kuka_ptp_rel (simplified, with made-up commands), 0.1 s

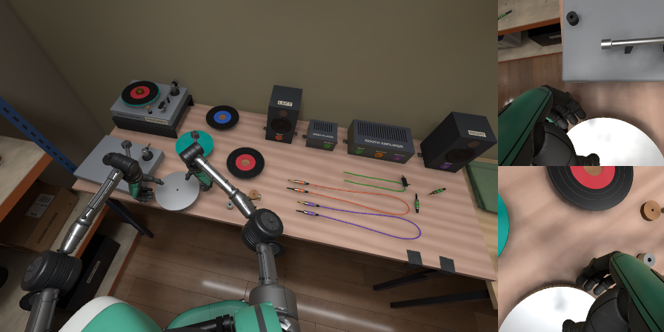R joints 73 15 -58 58 55 -97 133, 624 -79 71, 13 57 -81, -7 -81 -58, 50, tips 15 14 124, 21 79 125, 4 79 125, -12 79 122, -28 81 109. L joints 74 15 -59 60 55 -98 132, 621 80 76, 12 -57 -81, 5 -82 58, 50, tips 15 -14 124, 21 -79 125, 4 -79 125, -12 -80 122, -27 -82 109. Torso joints 276. Base. Camera 106 -183 913, 54 -12 -84, -21 -98 1

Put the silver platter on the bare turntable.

R: PTP_REL {A1 -0.59, A2 -0.12, A3 -0.13, A4 -0.27, A5 -0.33, A6 0.70, A7 -0.06}
R: GRIP(50.0)
L: PTP_REL {A1 -0.46, A2 -0.28, A3 -0.27, A4 -0.56, A5 -0.49, A6 0.72, A7 -0.14}
L: GRIP(49.8)
